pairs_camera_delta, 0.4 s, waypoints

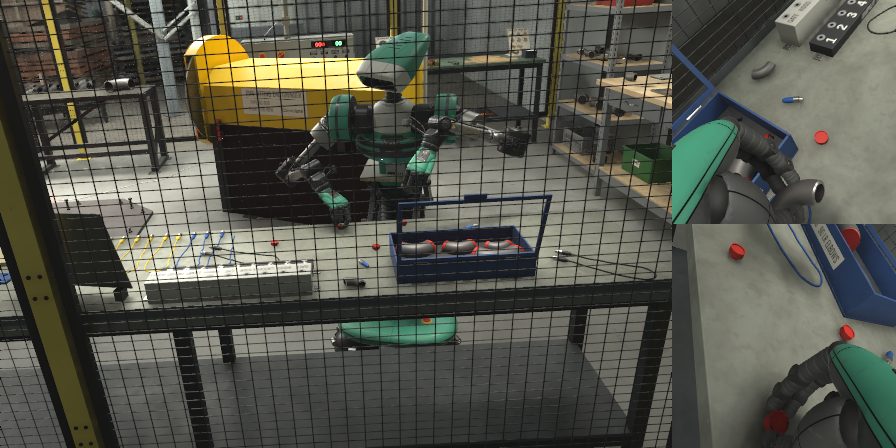R 18 0 1988, 7 92 39, 79 19 -58, 15, tips 15 30 125, 24 59 126, 6 61 126, -10 40 66, -21 39 60. L 242 -121 1811, -12 77 63, 49 -51 71, 14, tips 15 -32 124, 23 -60 125, 6 -61 125, -10 -43 56, -22 -42 51. Base. Camera 809, -6 -92 -40

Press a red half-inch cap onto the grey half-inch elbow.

R: position x=+0 y=-4 z=-2 grip=-15 thumb thumb_x=+1 thumb_y=+15 thumb_z=-5 index index_x=-1 index_y=-6 index_z=-3 middle middle_x=+0 middle_y=-6 middle_z=-3 ring ring_x=+0 ring_y=+0 ring_z=-3 little little_x=+0 little_y=+0 little_z=-3 | L: position x=-47 y=+12 z=+4 rotation rx=+15.1 ry=-13.2 rz=+3.8 grip=-14 thumb thumb_x=+3 thumb_y=-24 thumb_z=-9 index index_x=-2 index_y=+14 index_z=-5 middle middle_x=-1 middle_y=+11 middle_z=-5 ring ring_x=+0 ring_y=+1 ring_z=+0 little little_x=+0 little_y=+0 little_z=+0 | base forward=+0 left=+0 turn_left=+0.0
